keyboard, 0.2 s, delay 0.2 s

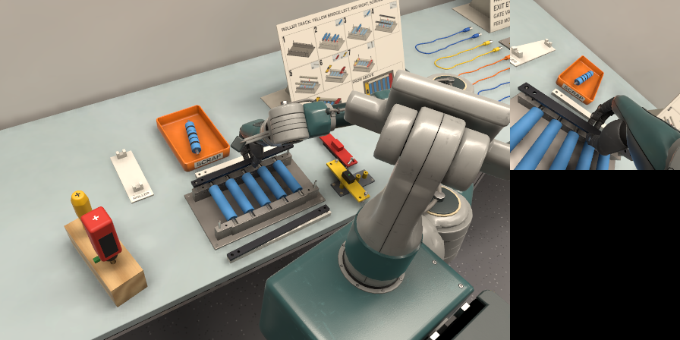R 37 789 725, 1 100 1, -48 0 88, 11, tips 15 34 125, 24 60 125, 6 60 125, -10 43 56, -22 42 51. Base. Camera 865, 4 75 66, 100 -6 0

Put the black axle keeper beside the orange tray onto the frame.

> f6 j1 x11
